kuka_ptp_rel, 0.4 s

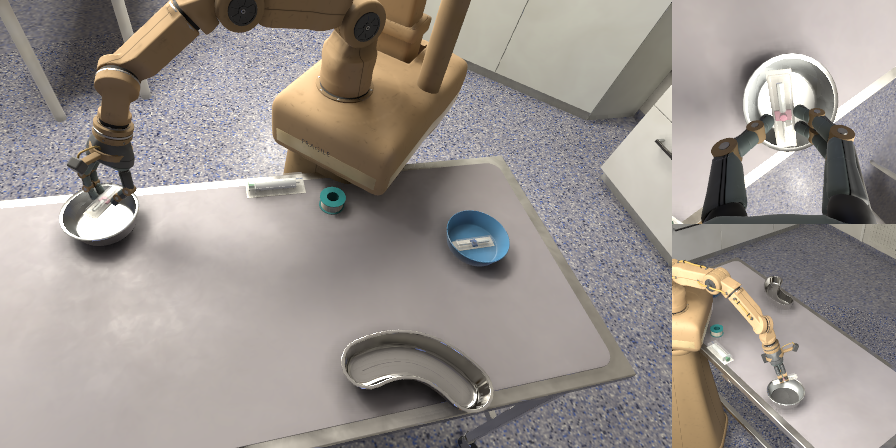R joints 29 68 57 -1 39 29, 505 -227 896, 37 -11 -92, 22 -95 20, 19, tips 0 -17 122, 10 16 123, -10 17 123. Torso joints 500. Camera 749 339 1529, -55 -24 -80, -52 85 11

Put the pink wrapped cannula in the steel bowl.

PTP_REL {A1 -0.54, A2 5.87, A3 -10.53, A4 -7.69, A5 3.57, A6 11.99}
GRIP(4.3)
